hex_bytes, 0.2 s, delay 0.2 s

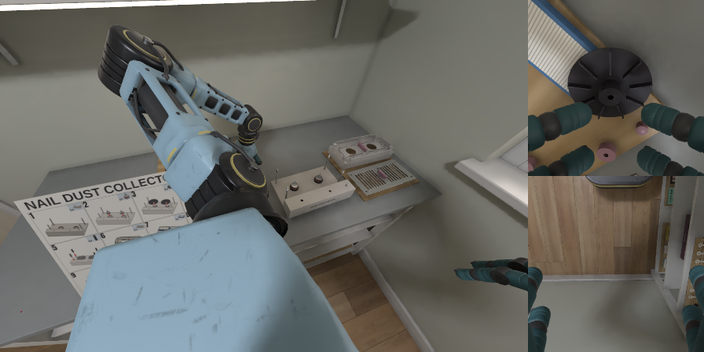R 349 303 8, 0 100 0, -30 0 95, 112, tips 19 -66 131, 19 66 131, -19 66 131, -19 -66 131. L -88 518 500, -18 98 -2, 87 15 -47, 31, tips 19 24 109, 19 -24 109, -19 -24 109, -19 23 109. Base. Head 72 49. Camera 578, 0 75 66, 100 0 0

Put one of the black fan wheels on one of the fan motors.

8008008008008008000008008008008008008008008008008008008007FE7FB80180980580CB8D800800800800800800800800800800800800800800800800800
